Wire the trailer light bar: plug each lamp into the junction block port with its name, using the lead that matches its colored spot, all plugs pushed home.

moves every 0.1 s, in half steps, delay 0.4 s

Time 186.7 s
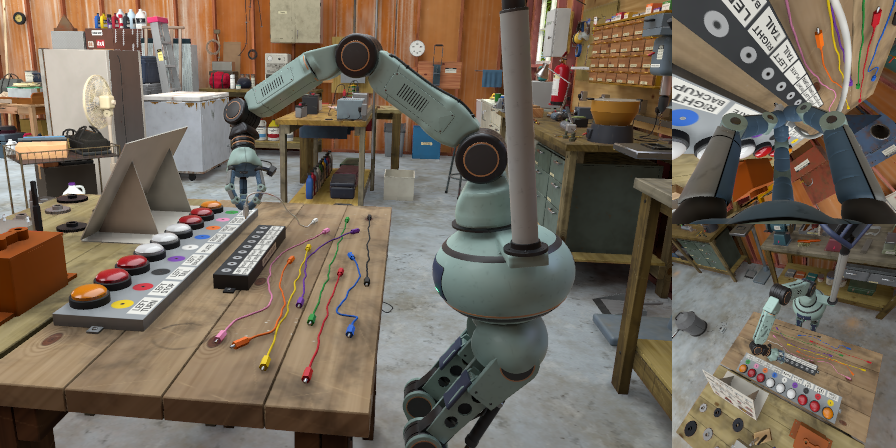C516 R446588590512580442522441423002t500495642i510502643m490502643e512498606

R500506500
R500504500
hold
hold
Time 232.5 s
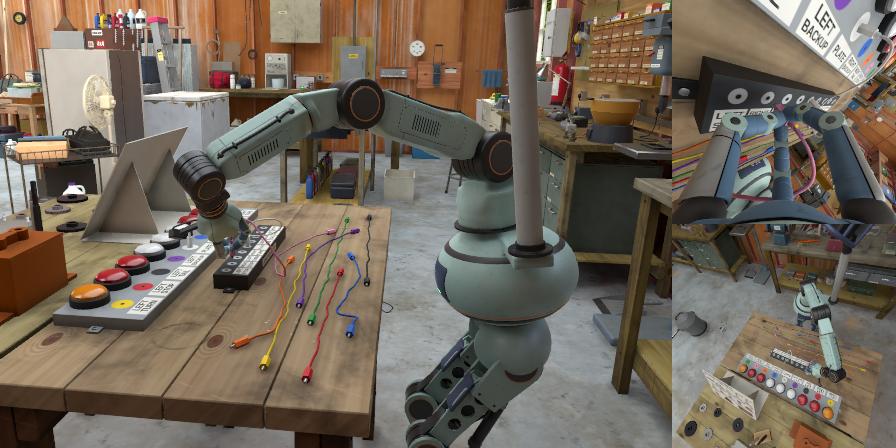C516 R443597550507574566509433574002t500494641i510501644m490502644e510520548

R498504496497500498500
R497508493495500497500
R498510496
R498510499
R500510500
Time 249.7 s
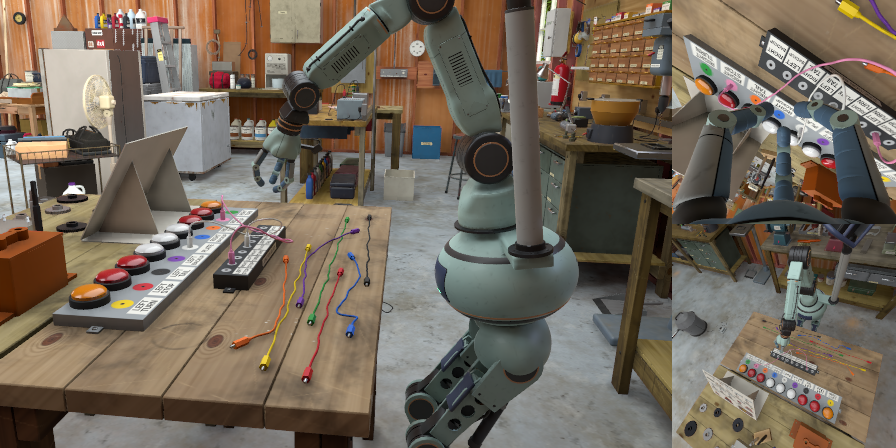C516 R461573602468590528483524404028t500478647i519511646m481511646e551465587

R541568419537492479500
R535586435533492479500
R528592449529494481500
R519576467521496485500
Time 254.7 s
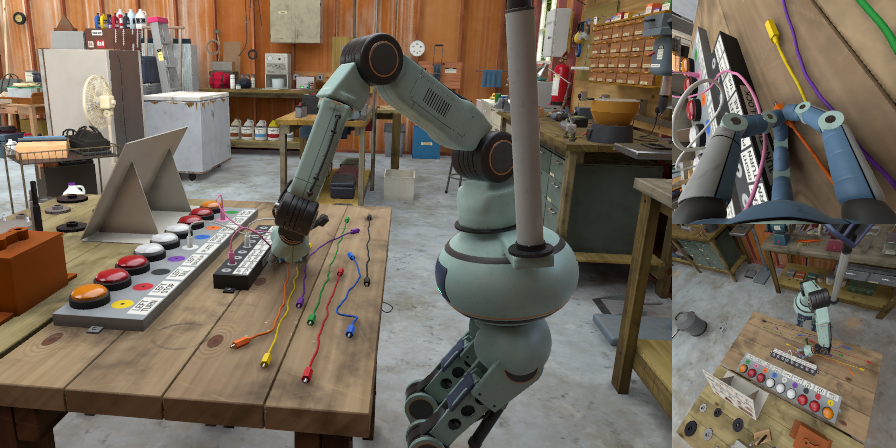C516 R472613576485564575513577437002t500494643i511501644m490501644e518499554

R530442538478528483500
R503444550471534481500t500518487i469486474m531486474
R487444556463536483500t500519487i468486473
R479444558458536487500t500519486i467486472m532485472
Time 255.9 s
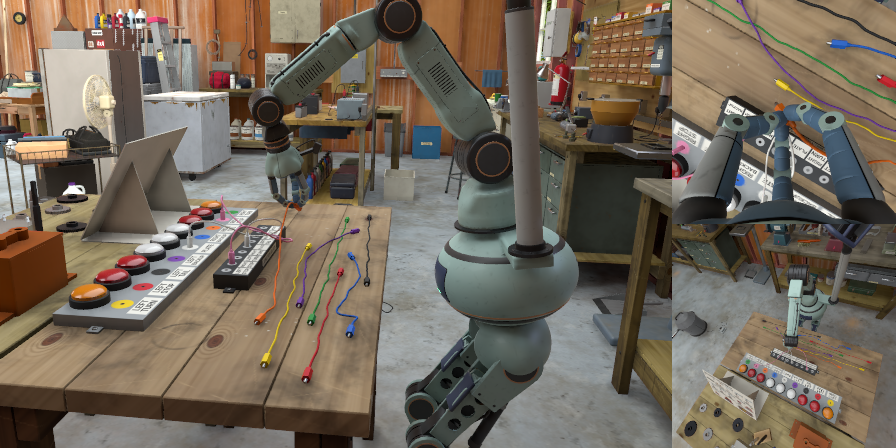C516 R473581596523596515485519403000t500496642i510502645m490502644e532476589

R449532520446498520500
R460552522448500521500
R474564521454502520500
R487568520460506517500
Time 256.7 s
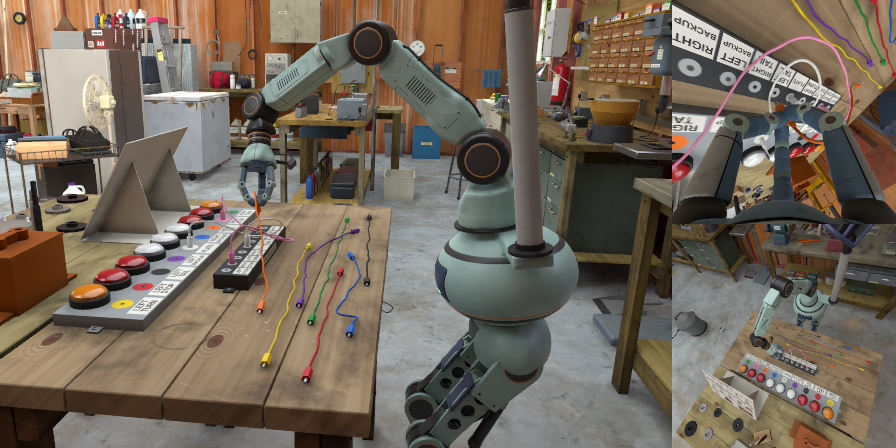C516 R451588603498583444491444418000t500496642i510502645m490502644e520493612

R502508501500500500500
R500504500
hold
hold
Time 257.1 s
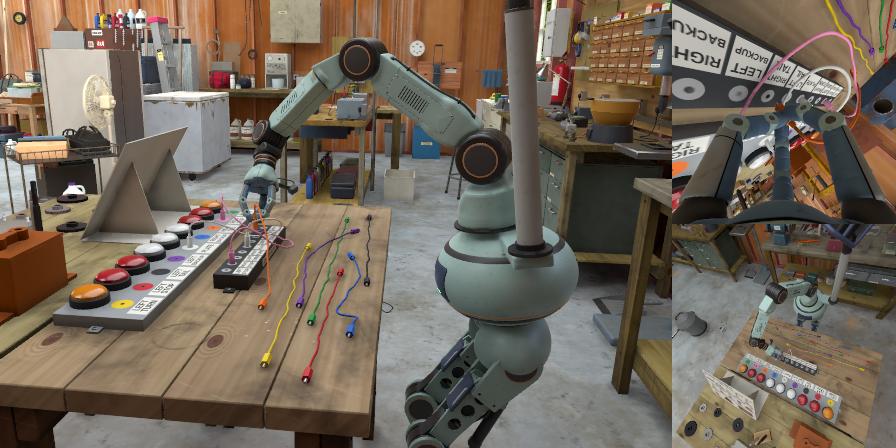C516 R450597605491575434492433426000t500496642i510502645m490502644e517498616

hold
R501504503
R500508504501500503500
R500508504
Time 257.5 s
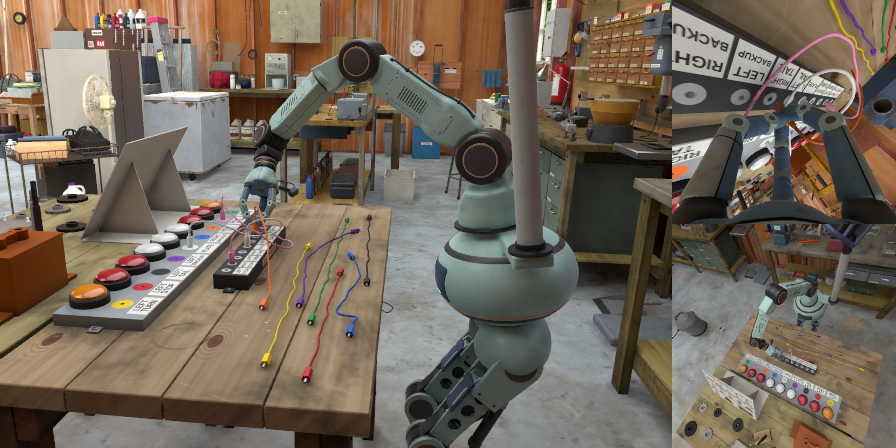C516 R450598605491575434492433426000t500496642i510502645m490502644e517498616

R501508503
R500508500
R500510500
R500512500
R500514500i467485472
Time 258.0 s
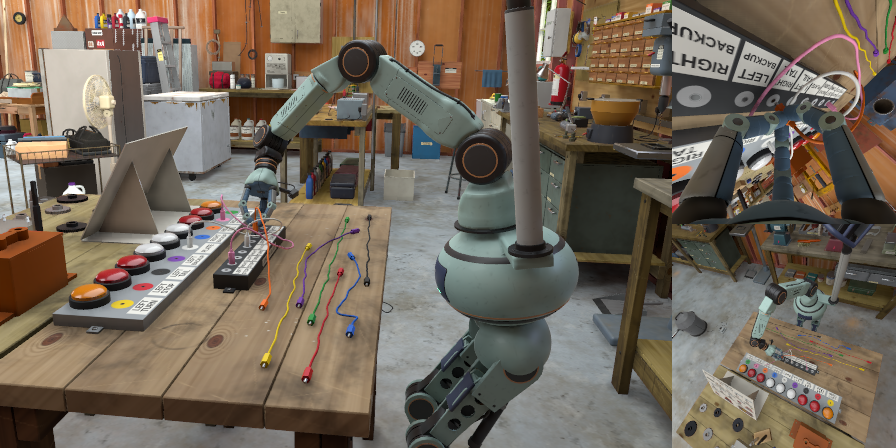C516 R450599606490575434493434426000t500496641i510502645m490502644e517499616

R500516500t500517488
R498516499
R498516499t500515489
R499516497
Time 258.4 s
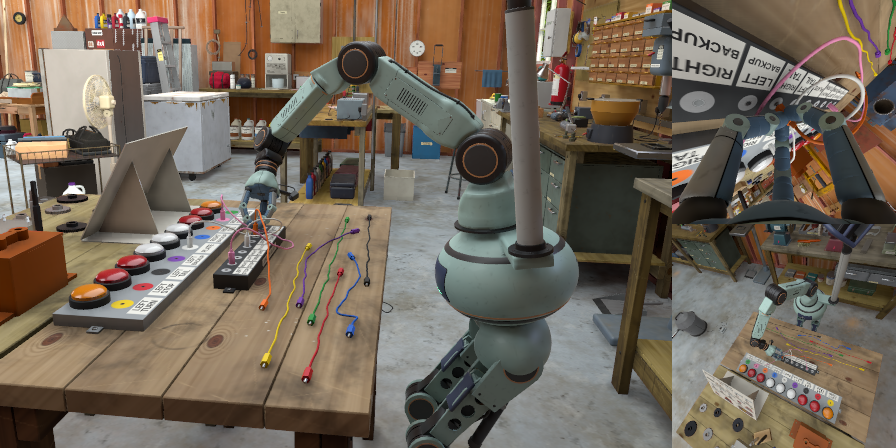C516 R450601606490575434493433426000t500497641i510503645m490503644e516500617

R501514498
hold
R500512500t500511492i467483471
hold
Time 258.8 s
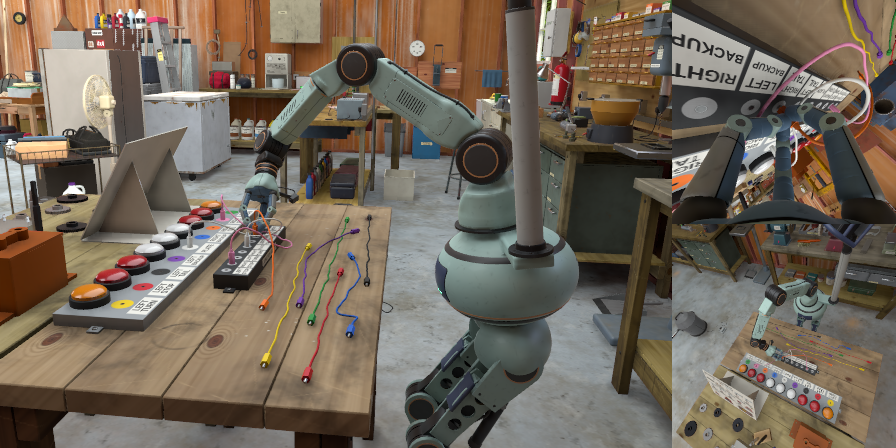C516 R450602606490574434493433426000t500501639i510504645m490504645e515501617

hold
R500516500
R500520500
R500520500
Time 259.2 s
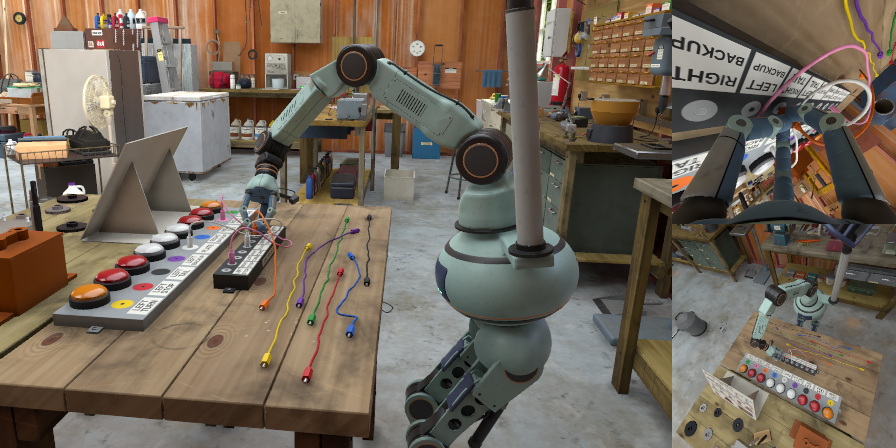C516 R450603606490574434493433426000t500502638i510504645m490504645e515501617

hold
hold
hold
R501506498t500508494i470484475m530484475
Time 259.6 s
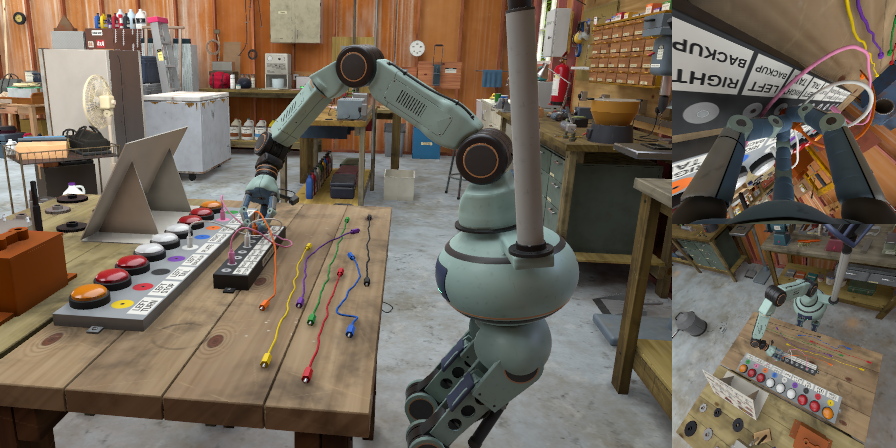C516 R450603606490574433493433426000t500502638i510505645m490505645e515502617

R501500498t500496501i484491488m516492488
Rt500483507i501502499m499502499
R500502500t500478508i508507501m492507501
R500500500506500499500i509509502m491509502
R499494497511502498500i510508503m491508503
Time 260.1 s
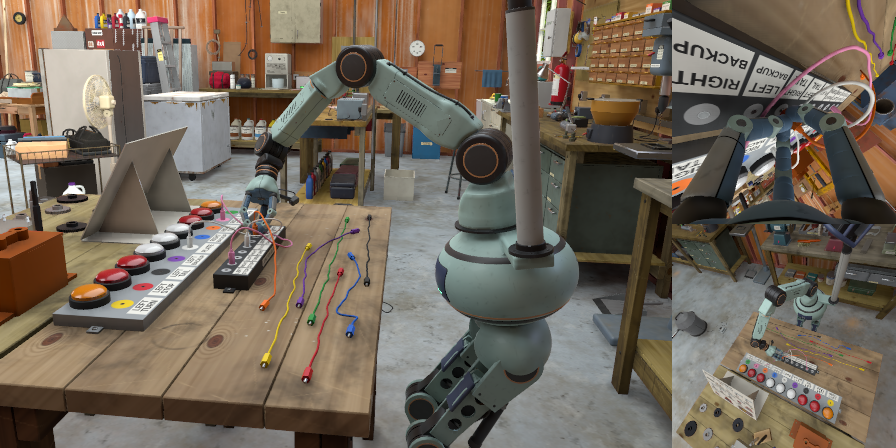C516 R450603606490574434493433426000t500501638i510504645m490504645e515501617

R499494494519502496500t500491503i504502501m496503501
R500492493525502495500t500492503i501500500m499500500
R500490493526504493500t500492503i499499500m501499500
R500490493526504493500m501499500
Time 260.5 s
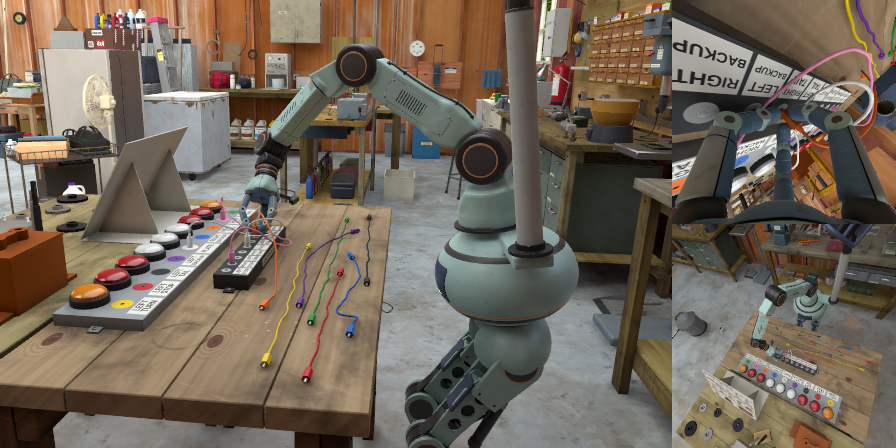C516 R450603606491575435493434425017t500486644i515509646m485509646e516501617

R499492494519502496500i499499500
R499494494513500499500t500502499
Rt500504499
R500500500503500499500
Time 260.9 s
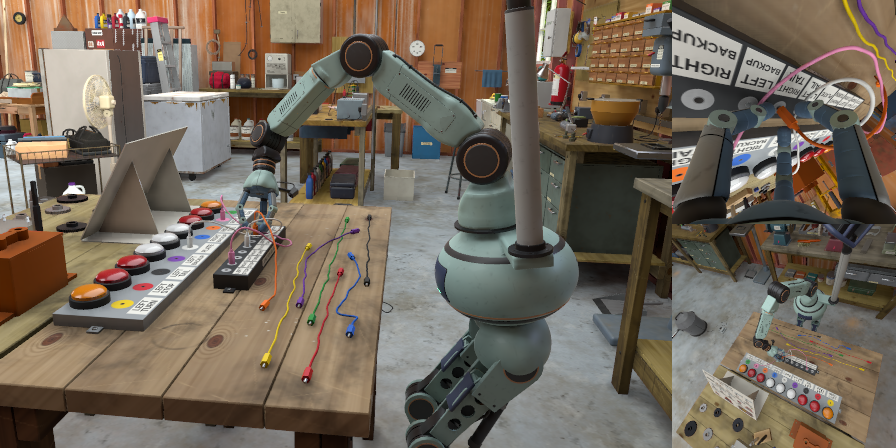C516 R450601605493587451488450414029t500477647i519511647m481511647e518493609

hold
hold
Rt500506500i495498500m504497500
hold
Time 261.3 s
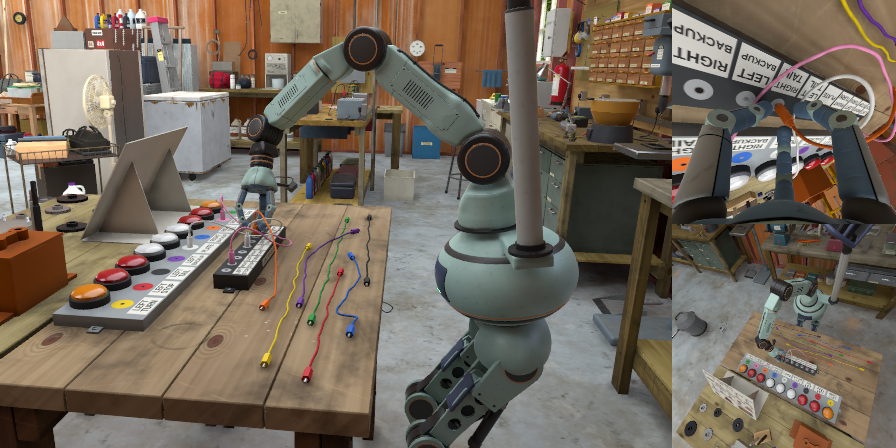C516 R450600604494590458487457411027t500478647i519511647m482511647e519492607

Rt500506500i495497500m504497500
Rt500506500i495497500m505497500
Rt500506500i495497500m505498500
R500500500t500506500i499499500m501500500
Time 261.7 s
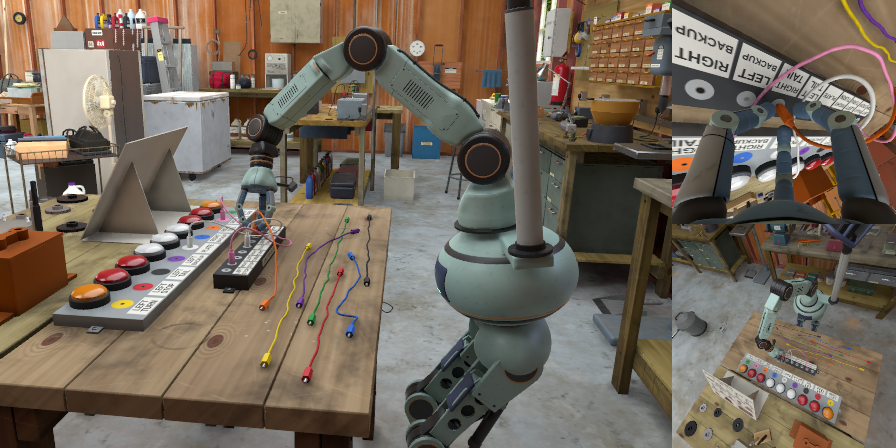C516 R450600604494591458487458410020t500483647i516509647m484509647e519492607

Rt500506499i500500499
Rt500506497i491495495m509495496
Rt500516490i476486485m523487485
Rt500525482i465480472m534481472
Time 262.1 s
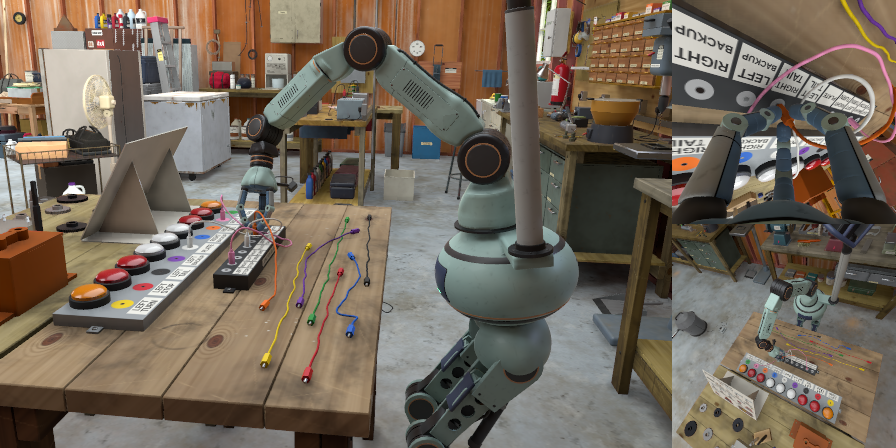C516 R450600604494591458487458410012t500490647i513508648m486507648e519492607

Rt500527479i463480467m537480467
Rt500526481i463481468m536482469
Rt500521485i466484471m535485471
Rt500520485i466484470m535485470
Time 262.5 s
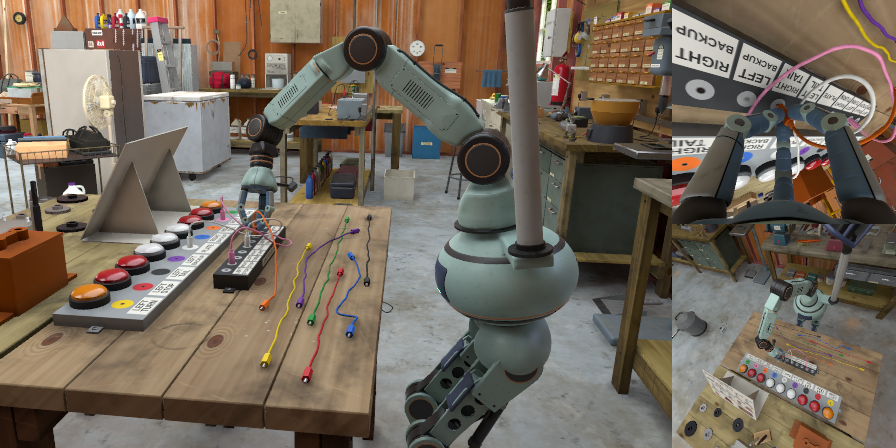C516 R450600604494591458487458410006t500493646i512506646m488505646e519492607

hold
Rt500520486i465485470
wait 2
Rt500510493i480492487m520492487
Rt500499500i500499500m500499500
Rt500498500i502501500m498501500
Rt500496500i504502500m496502500
Rt500490501i507505500m493506500
Rt500488502i507507501m492507501
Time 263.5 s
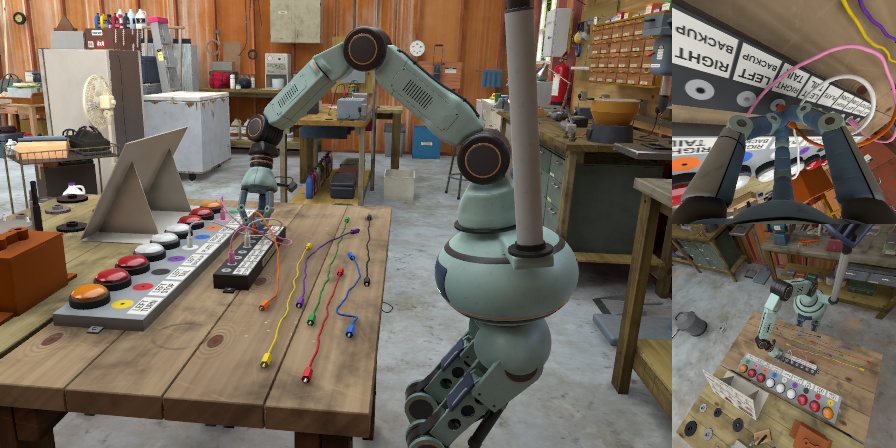C516 R450600604494591458487458410000t500497643i510503645m490503645e519492607

Rt500490502m496505501
Rt500494502i501503501m500502501
R501500498t500497501
R500500496
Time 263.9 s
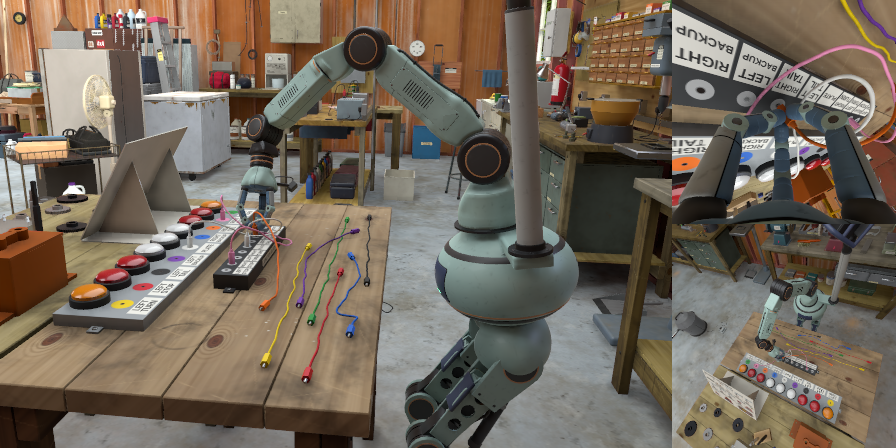C516 R450600604494591458487458410013t500489644i515506646m484506645e519492607

R499500494t500499500
R499500494
R498500496
hold
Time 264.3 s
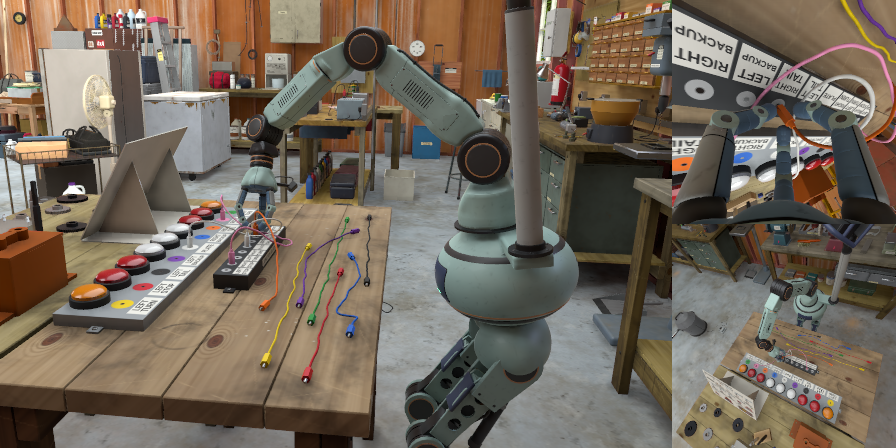C516 R450600604494591458487458410024t500481646i518510647m483510647e519492607

R500500500
hold
hold
Rt500504500i495497500m505498500
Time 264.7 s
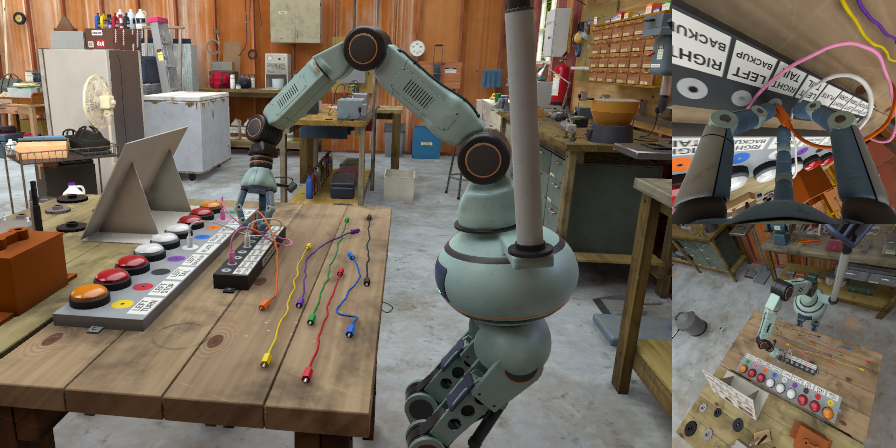C516 R449600603494591458487458410024t500481646i517510647m483509647e519492606

hold
Rt500504500i495497500m505498500
Rt500504500i495497500m505497500
Rt500499500i495497500m504497500
Rt500499500i499499500m505497500
Rt500507497i491495495m508495495
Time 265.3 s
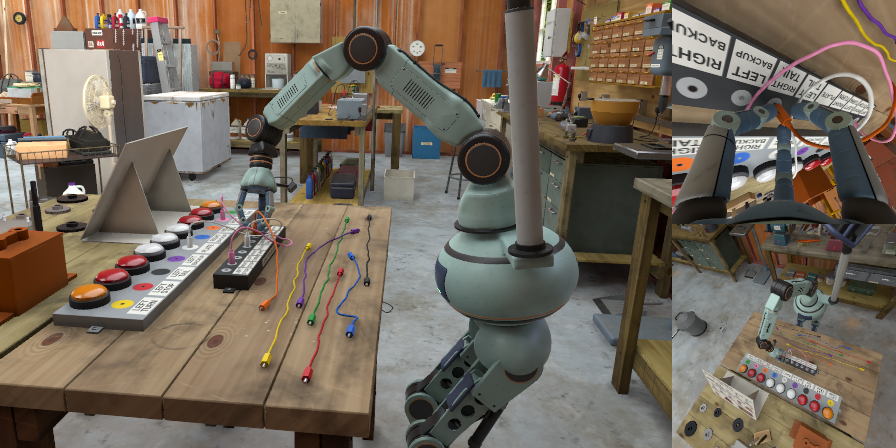C516 R450600603494591458487458410016t500484646i514508647m487508647e519492607

Rt500519491i478487484m521488484
Rt500527484i468482473m530483473
Rt500521488i473486480m525486481
Rt500523486i471484477m527485478
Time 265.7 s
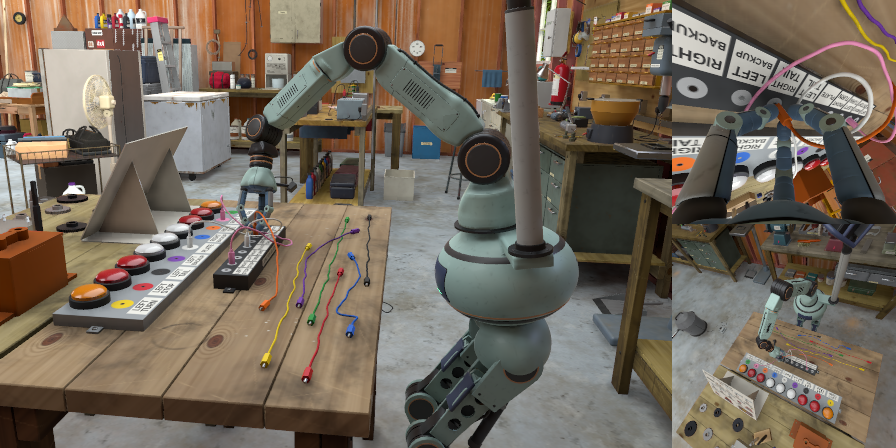C516 R450600603494591458487458410012t500483647i512507648m490506648e519492606

Rt500525484i468483473m530483474
Rt500528482i466481469m532482470
hold
R499498497498500499500t500527482
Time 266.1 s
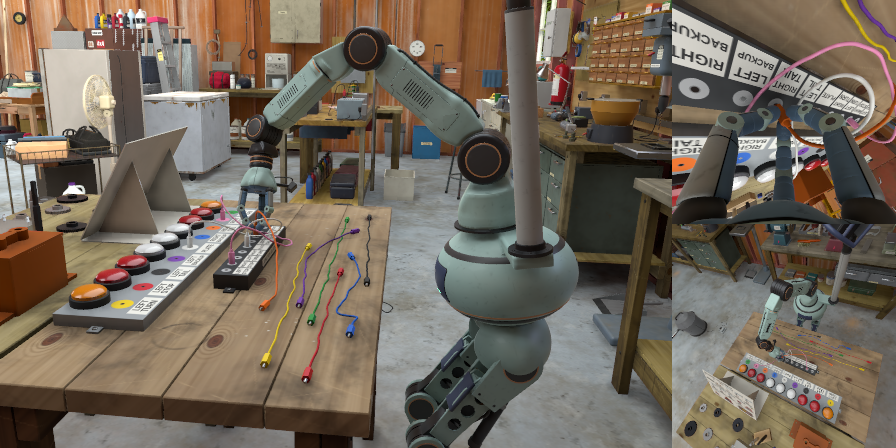C516 R450600603494591458487458410007t500487646i510505646m491505646e519492607

hold
hold
R502500501
R501500506
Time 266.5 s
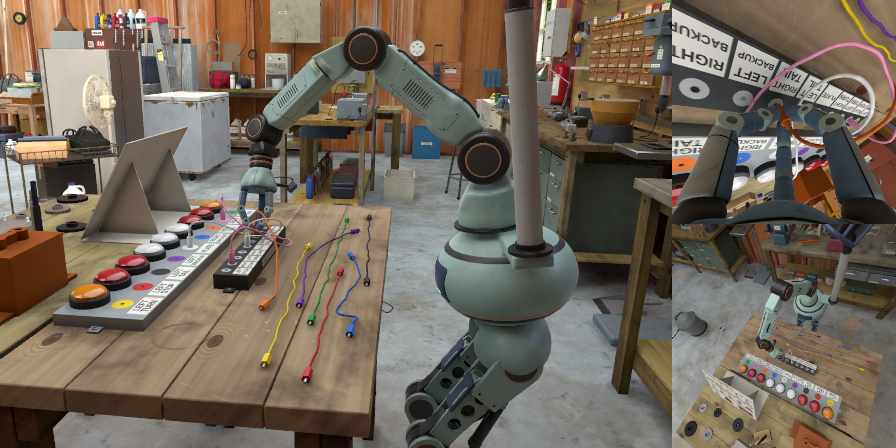C516 R450600603494591459487458410007t500487645i510505646m491505646e519492607

R500504504
R499510502
R500512500
R500516500
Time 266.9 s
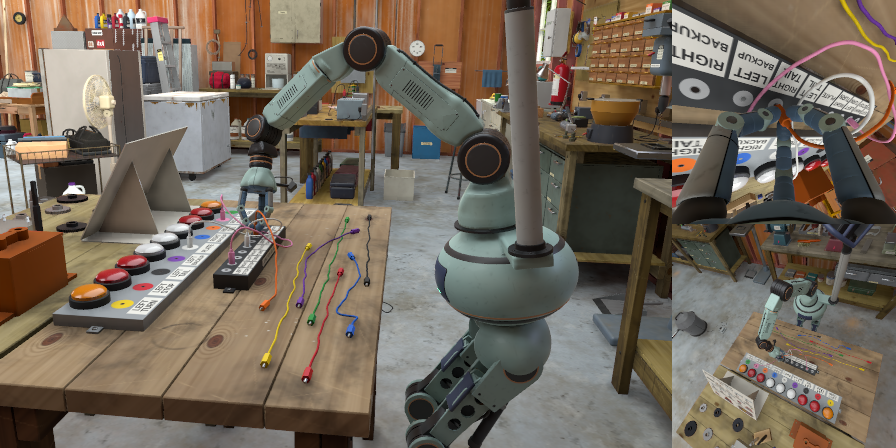C516 R450600603494591458486458410007t500487645i510505646m492505645e519492607

R500518500i466482470m531482472
R500520500
R501522498
R499522497i467480469m532480470
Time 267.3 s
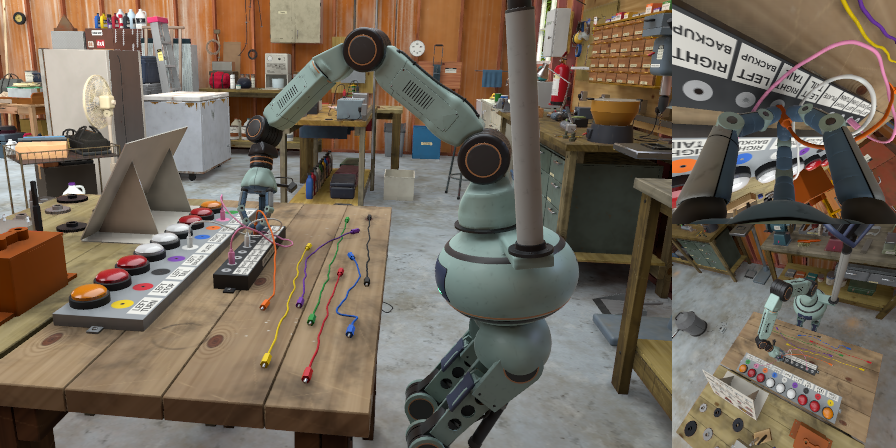C516 R450601604494590458486457411006t500488645i510506646m492505645e518492607

hold
hold
R501508498t500519488i473483479m526484479
R501502498t500507497i490494495m510494495
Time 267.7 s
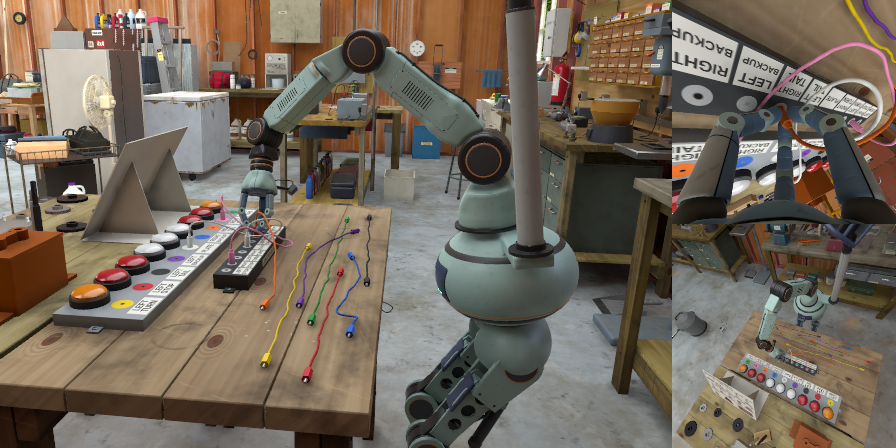C516 R450603604494590458486457411006t500489644i509507646m492507645e518493608

Rt500499500i500501500m500501500
Rt500497500i502502500m498502500
R500504500t500496500i504502500m497502500
R502500501t500491501i508503500m492504500
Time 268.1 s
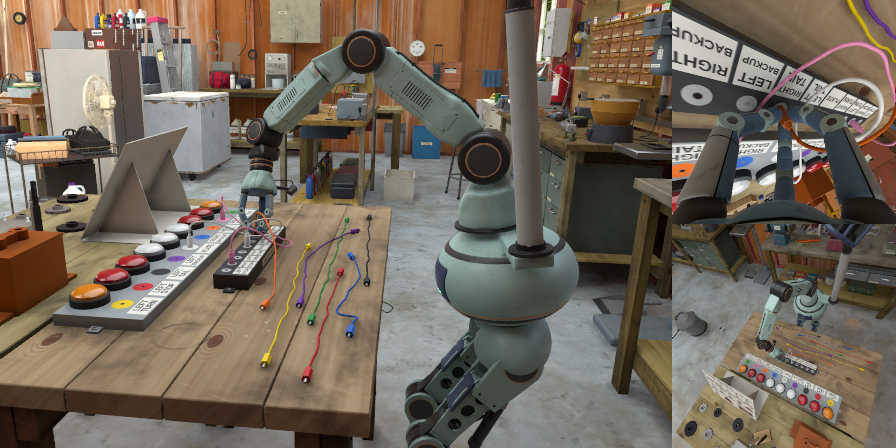C516 R450602604494590458486457411007t500489645i510507646m491507645e518493607

R501492506t500491501m491503500
R501482510t500495501m494502500
R502474518m497500501
R504468524
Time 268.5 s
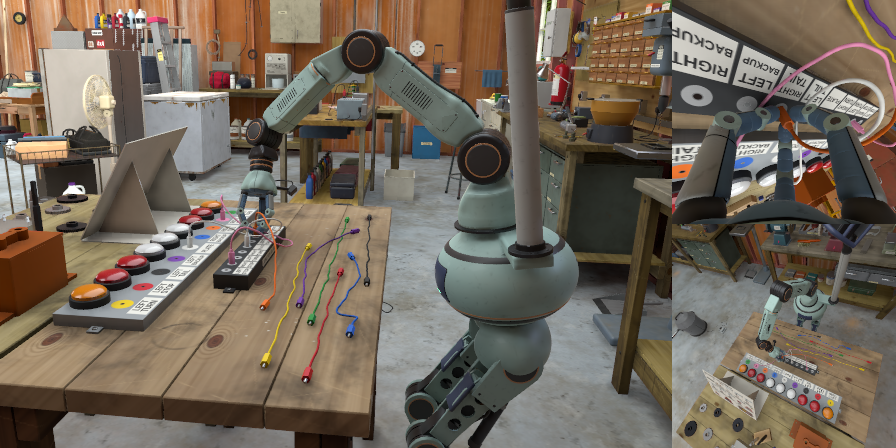C516 R450603604494591458486457411015t500485645i513509646m488509646e518493607

R504458527500504500500
R504446524498508499500
R505426515497518498500
R506408509495530497500
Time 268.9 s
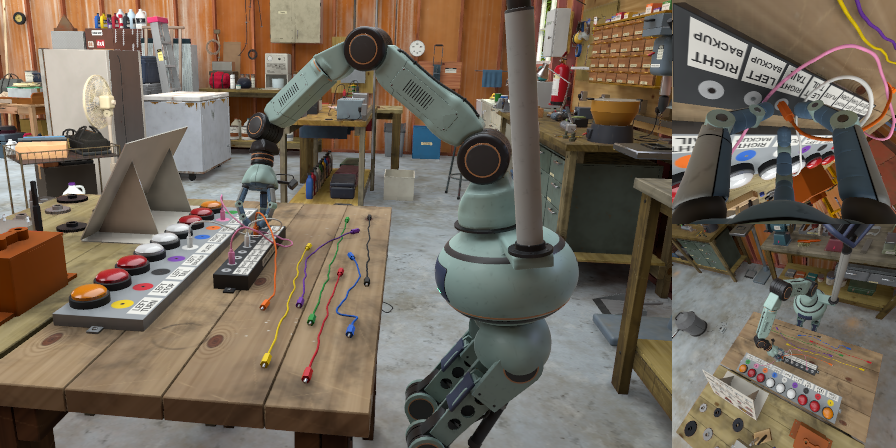C516 R450598607494591458486458411028t500478646i519511646m481511646e520492608

R507406497492542495500
R507414485485552493500
R507418474482560491500
R511426462479560489500
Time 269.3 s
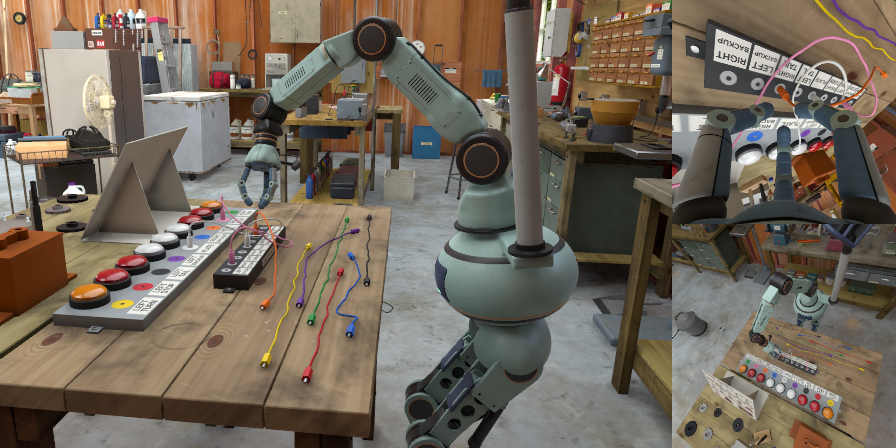C516 R451581612489590457473456414028t500478646i519512646m481511647e528483608

R514438445475558484500
R516454432471554481500
R516476420470550476500
R518494414467550469500
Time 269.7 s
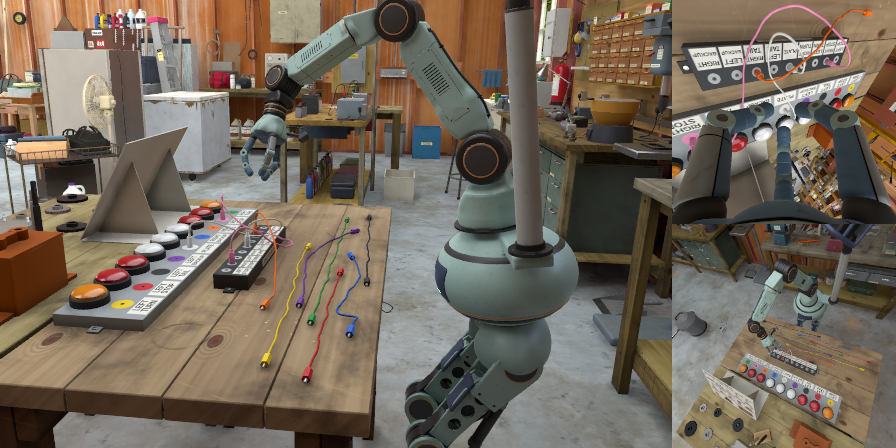C516 R453563606475585454438449440028t500478646i519512646m481511647e540473603

R518508414465548465500
R517516418466546464500
R518524421467544459500
R520530422468542458500
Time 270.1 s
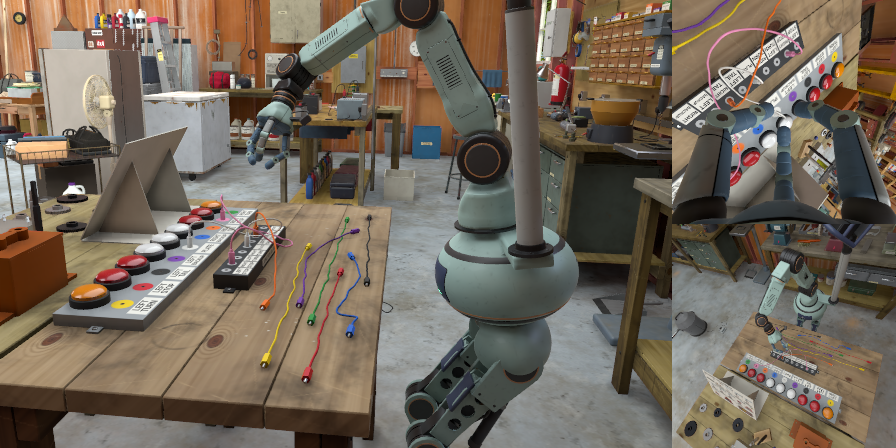C516 R456556591469579448415452477028t500478646i519512646m481511647e547468598

R518536424469542456500
R519538427471542453500
R517538430474540452500
R516540427473540449500
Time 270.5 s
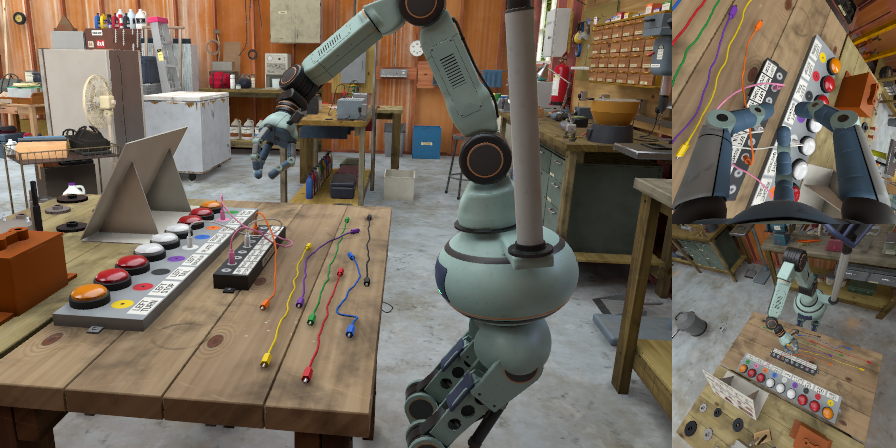C516 R460561570472573437404482523028t500478646i519512646m481511647e548467594

R517544430476540449500
R515548433479540448500
R514554438480540446500
R511556443482540448500
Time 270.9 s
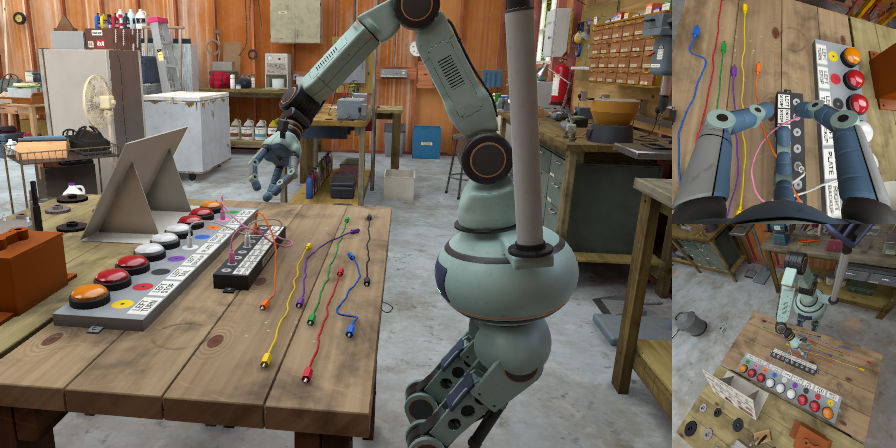C516 R464570554476568430418524552028t500478646i519512646m481511647e543470591

R510560447483542446500
R508564451485540445500
R509566453488538449500
R507564457491534456500
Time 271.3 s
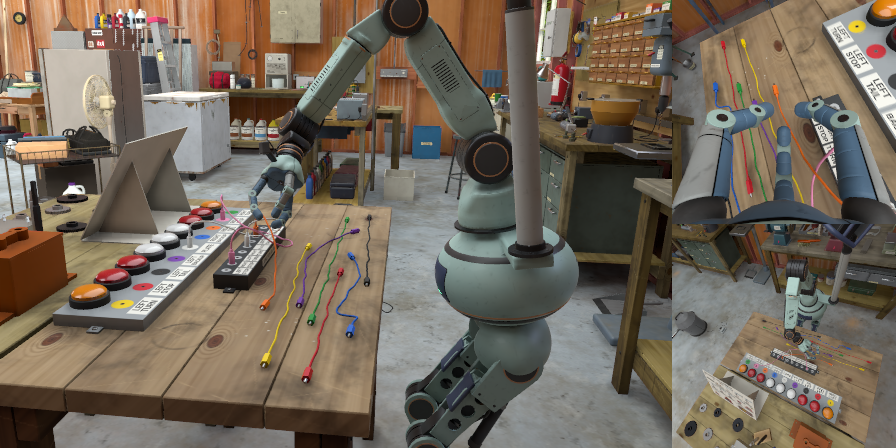C516 R467580541481565427448557564028t500478646i519512646m481511647e537473588

R505552467495526468500
R504538476497518479500
R503520488498508489500
hold
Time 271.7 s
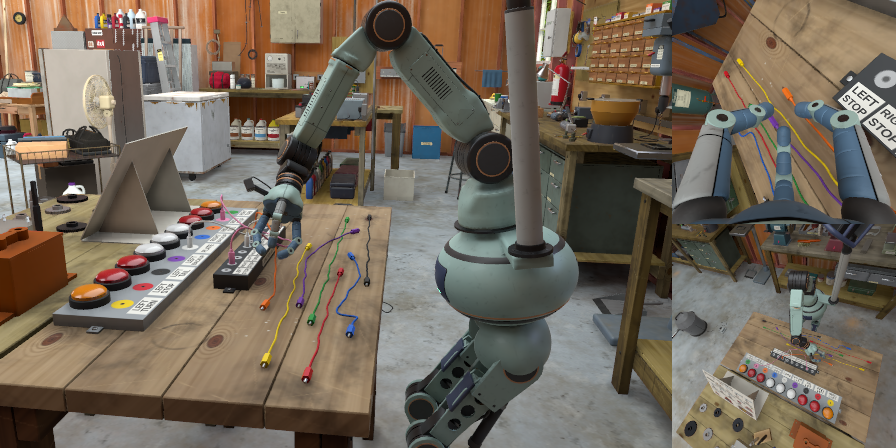C516 R469595529484564425500576565028t500478646i519512646m481511647e525483582

hold
hold
hold
R498506489
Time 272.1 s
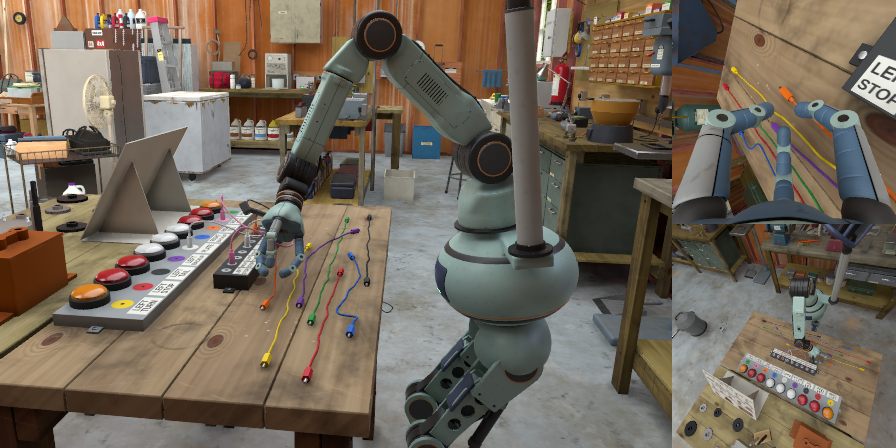C516 R469601526485564425513577563028t500478646i519512646m481511647e522486580

R495514475
R492524461502500501500
R492528454
R493528462
R495526475
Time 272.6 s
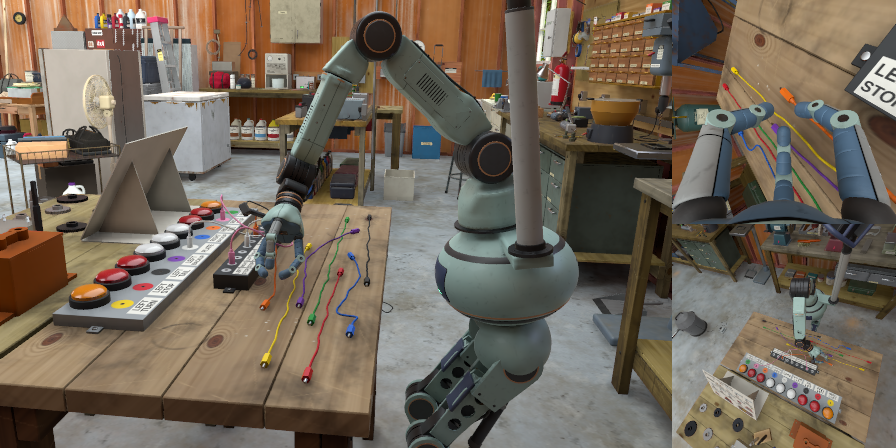C516 R469602523485564425513577563028t500478646i519512646m481511647e521487579

R495522485
R499520490
R499512494
R499508497
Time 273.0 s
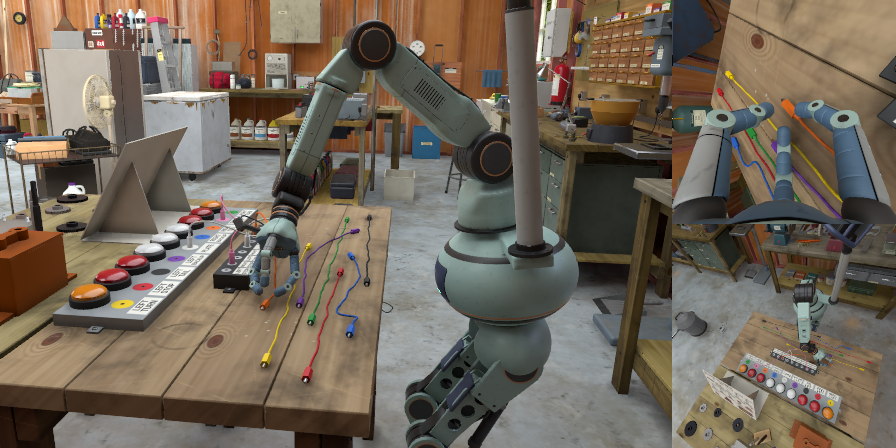C516 R467608515485565425513576563028t500478646i519512646m481511647e517492574

R500504500
hold
Rm500501500
Ri500501501
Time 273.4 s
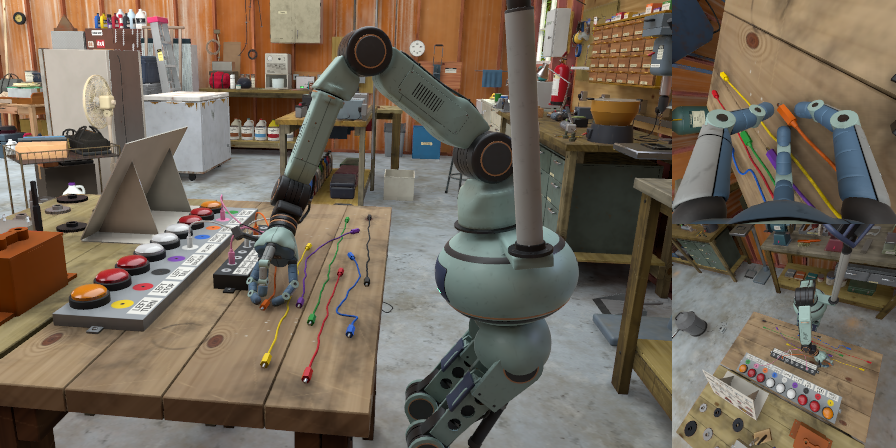C516 R467611514485564425513576563028t500478646i519511646m481511647e515495573

R500502500t500504501i496499501m505498500
R500504500
R501508498t500505500i495499500m505498500
R499510497t500502499i498500499m502500499
R499510497t500509496i489496495m510495495
R499510497t500517491i479491488m520491488
R499510497t500523486i471487479m529486479
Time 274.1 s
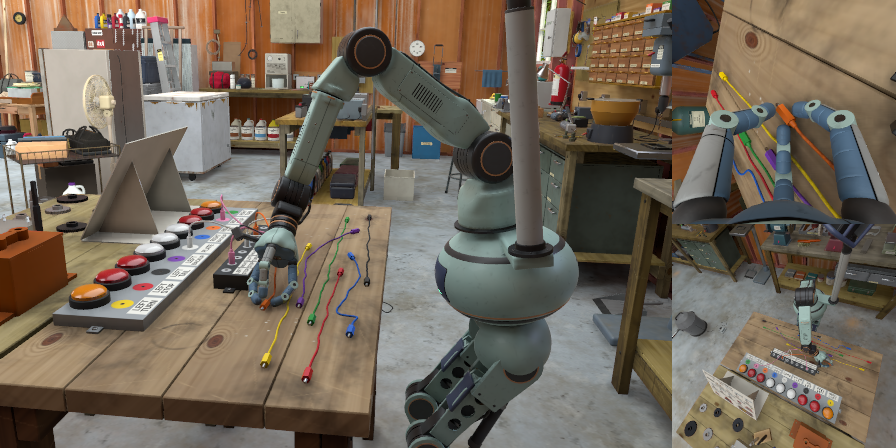C516 R467612514485565425513576563020t500482647i516508647m484508647e515495573

Rt500517489i472489480
Rt500514492i477493485m524493485
Rt500513493i478493486m523494486
Rt500512493i478494486m522494486
